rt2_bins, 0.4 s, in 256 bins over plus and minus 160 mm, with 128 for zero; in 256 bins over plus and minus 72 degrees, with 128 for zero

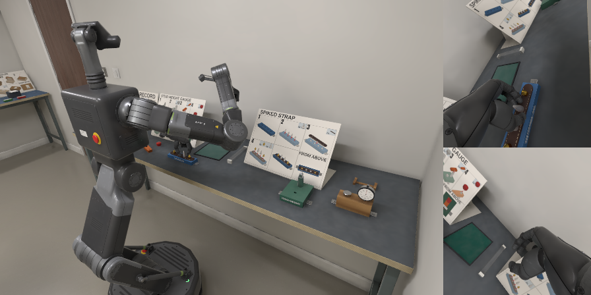R 478 -252 302, 0 1 -100, 97 25 0, 24, tips 15 27 124, 24 66 125, 7 66 125, -10 40 66, -21 39 59. L 353 -18 41, -1 1 -100, -70 71 1, 21, tips 16 -29 124, 24 -65 126, 6 -65 125, -10 -40 62, -21 -39 56. Base. Camera -498 -951 699, 70 55 -45, 58 -81 -7

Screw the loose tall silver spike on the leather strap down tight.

0 128 128 128 128 128 128 192 128 128 128 128 128 128 128 128 128 128 128 128 128 128 128 129 128 128 128 128 202 198 127 128 128 128 127 128 128 128 128 128 128 129 128 128 130 128 128 128
